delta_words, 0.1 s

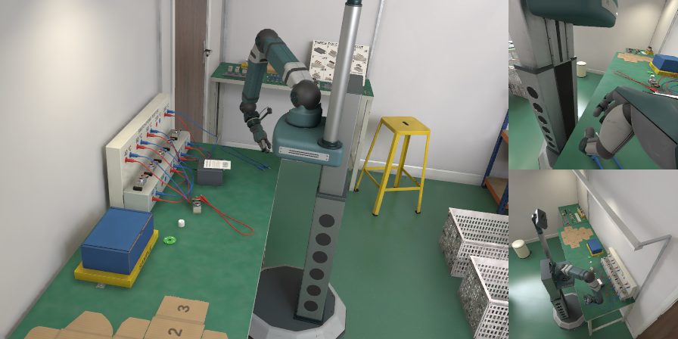R 149 934 1949, 58 81 -9, -15 0 -99, 13, tips 17 27 107, 17 67 108, 6 43 74. Base. Camera 1824, 4 47 88, 100 -8 0

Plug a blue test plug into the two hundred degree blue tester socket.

R right 0 close 1t500500500i500500500m500500500 B541500500
